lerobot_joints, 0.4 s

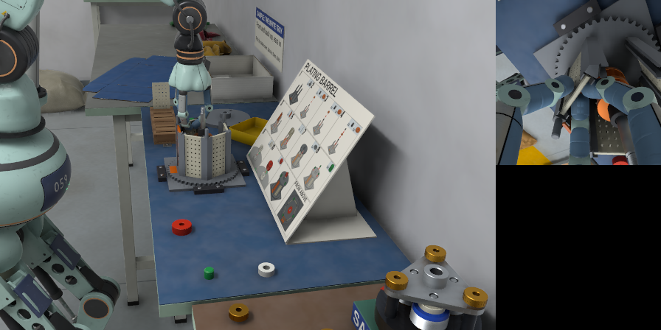R joints -13 11 126 2 35 53, 347 93 111, -2 5 -100, 74 -67 -5, 8, tips 0 -14 147, 8 7 146, -8 7 146. Torso joints 260. Base. Camera 585 -1061 556, -8 90 -43, 99 10 3
{"j1.pos": -12.5, "j2.pos": 11.2, "j3.pos": 125.5, "j4.pos": 1.7, "j5.pos": 35.5, "j6.pos": 53.3, "grip.pos": 5, "thumb_x.pos": 0.0, "thumb_y.pos": -13.6, "thumb_z.pos": 146.8, "index_x.pos": 8.5, "index_y.pos": 7.0, "index_z.pos": 145.7, "middle_x.pos": -8.5, "middle_y.pos": 7.1, "middle_z.pos": 145.5, "t1.pos": 260.3, "forward.pos": 0.0, "left.pos": 0.0, "turn_left.pos": 0.0}

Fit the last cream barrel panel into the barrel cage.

{"j1.pos": -17.6, "j2.pos": 6.0, "j3.pos": 124.7, "j4.pos": 0.7, "j5.pos": 41.4, "j6.pos": 62.0, "grip.pos": 16, "thumb_x.pos": 0.0, "thumb_y.pos": -18.8, "thumb_z.pos": 146.7, "index_x.pos": 16.5, "index_y.pos": 9.6, "index_z.pos": 146.7, "middle_x.pos": -15.9, "middle_y.pos": 10.1, "middle_z.pos": 145.9, "t1.pos": 260.3, "forward.pos": 0.1, "left.pos": -0.2, "turn_left.pos": 0.0}
